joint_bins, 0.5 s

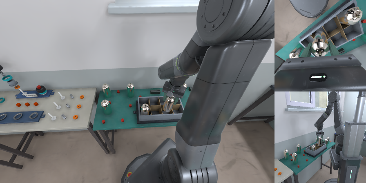R joints -56 25 112 0 43 34, 307 253 178, 0 0 -100, -38 92 0, 55. Torso joints 487. Base. Camera -119 60 745, 43 50 -75, 76 -65 0

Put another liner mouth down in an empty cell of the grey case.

128 166 137 128 82 128 113 128 128 128 128
